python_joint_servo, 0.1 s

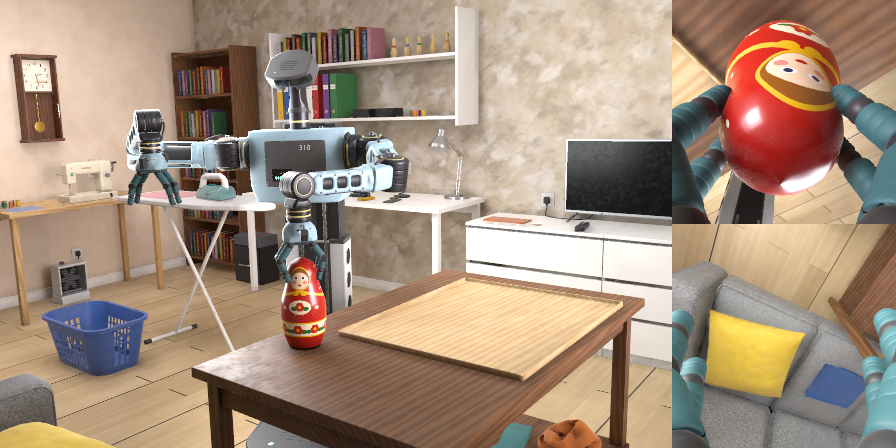R joints 87 78 -65 117 -80 110 130, 392 -339 1104, 0 0 -100, 0 100 0, 112, tips 19 -66 131, 19 66 131, -19 66 131, -19 -66 131. L joints 80 26 -82 71 -100 91 -22, 566 143 943, -1 0 -100, 42 -91 -1, 59, tips 20 36 130, 19 -39 131, -19 -40 131, -19 38 131. Torso joints 723. Base. Camera 2094 619 1339, -96 -24 -17, -24 97 -3
right.servo_j([1.512, 1.365, -1.128, 2.035, -1.403, 1.918, 2.267])
right.gripper.move(0.112)
right.move_thumb(0.019, -0.066, 0.131)
right.move_index(0.019, 0.066, 0.131)
right.move_middle(-0.019, 0.066, 0.131)
right.move_ring(-0.019, -0.066, 0.131)
left.servo_j([1.390, 0.460, -1.425, 1.234, -1.745, 1.582, -0.377])
left.gripper.move(0.059)
left.move_thumb(0.020, 0.036, 0.130)
left.move_index(0.019, -0.039, 0.131)
left.move_middle(-0.019, -0.040, 0.131)
left.move_ring(-0.019, 0.038, 0.131)
torso.move(0.723)
base.move(0.000, 0.000, 0.000)

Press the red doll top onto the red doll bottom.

right.servo_j([1.511, 1.366, -1.128, 2.036, -1.403, 1.917, 2.267])
left.servo_j([1.387, 0.463, -1.426, 1.240, -1.746, 1.580, -0.373])
left.gripper.move(0.045)
left.move_thumb(0.019, 0.033, 0.130)
left.move_index(0.019, -0.034, 0.130)
left.move_middle(-0.018, -0.035, 0.131)
left.move_ring(-0.018, 0.032, 0.131)
